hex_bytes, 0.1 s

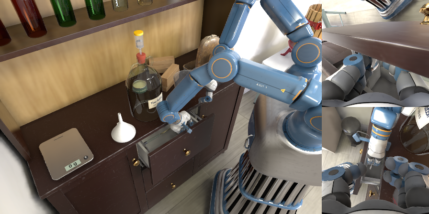R 138 650 757, -51 77 -39, -71 -11 70, 30, tips 0 -27 108, 15 26 109, -15 26 109. L 96 817 732, 45 82 35, -65 57 -50, 4, tips 0 17 115, 15 -9 120, -15 -10 120. Camera 1625, -3 68 73, 100 4 0

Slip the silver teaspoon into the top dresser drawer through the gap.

800800800800800800BD2800800800800800800800800800800800800800800800FFF80081C80A80A7D58137F67D2814
